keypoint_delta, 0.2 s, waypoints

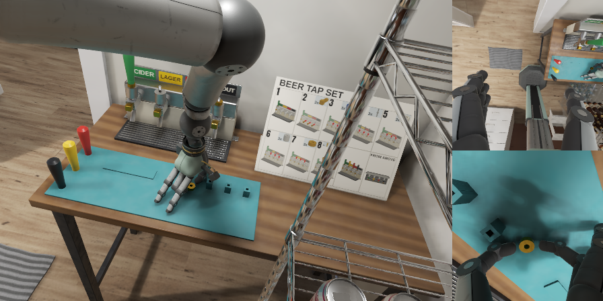R -21 668 583, 0 100 -1, -65 -1 -76, 34, tips 0 -27 129, 23 103 129, 0 25 130, -23 103 129. L -572 128 760, 0 100 0, 98 0 -17, 126, tips 0 76 145, 23 -74 147, 0 -74 147, -23 -74 147. Base. Camera 671, 8 66 75, 99 -12 0

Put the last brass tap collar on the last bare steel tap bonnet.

R500505500500500500500501501t500500500i500499500m500501501r500501500 L500500500500500500500500500 B500500500
